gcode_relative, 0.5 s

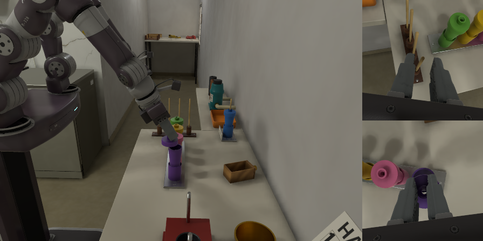R 545 -174 172, 47 15 -87, 32 -95 1, 17. L 455 169 198, 63 -24 -74, -35 -94 0, 25. Base. Camera 582 -889 519, -1 92 -39, 100 2 2

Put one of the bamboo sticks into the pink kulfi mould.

T1 G91 G1 X13.6 Y6.3 Z-26.0 A0.0 B0.0 C0.0 S12.4
T2 G91 G1 X21.4 Y-8.2 Z-34.8 A0.4 B-0.1 C0.0 S22.3
